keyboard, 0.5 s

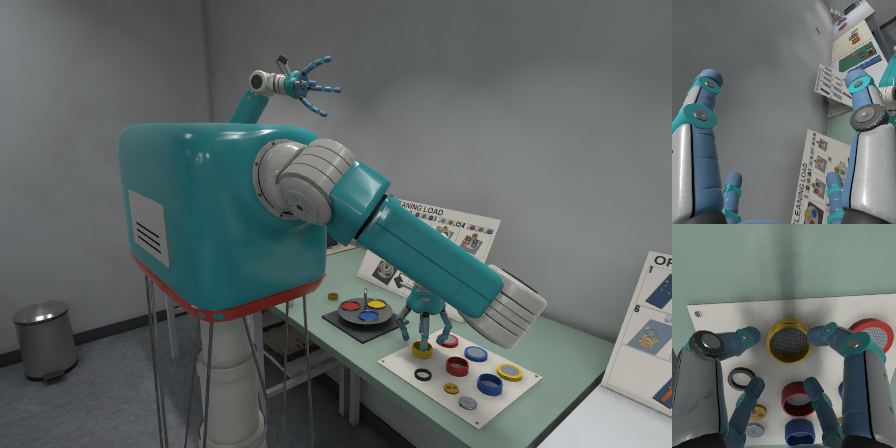R 201 486 818, -1 100 1, 98 1 -17, 59, tips 0 -36 123, 36 0 123, 0 36 123, -36 0 123. L -29 -82 1180, 89 7 -46, -45 -5 -89, 126, tips 0 73 123, 73 0 123, 0 -73 123, -73 0 123. Base. Camera 532, 0 26 97, 100 0 0

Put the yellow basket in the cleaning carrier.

R> d1 f9 w8
